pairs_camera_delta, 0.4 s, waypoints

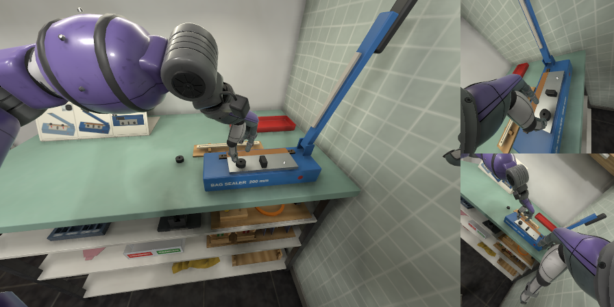R 217 33 84, 0 80 60, -26 -58 77, 96, tips 15 -12 123, 21 106 124, 4 106 125, -13 107 122. L 28 -4 376, 0 79 61, -65 46 -60, 21, tips 15 -22 124, 15 -72 125, 6 -43 74, -10 -41 66. Base. Head 22 37. Camera 338, 0 -80 -61

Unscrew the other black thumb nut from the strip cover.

R: position x=+0 y=+0 z=+0 thumb thumb_x=+0 thumb_y=+0 thumb_z=+0 | L: position x=+0 y=+17 z=+12 rotation rx=-0.5 ry=+9.6 rz=+7.2 thumb thumb_x=+0 thumb_y=+1 thumb_z=+0 index index_x=+0 index_y=+0 index_z=+1 middle middle_x=+0 middle_y=+0 middle_z=+0 ring ring_x=+0 ring_y=+0 ring_z=+0 | base forward=+0 left=+0 turn_left=+0.0
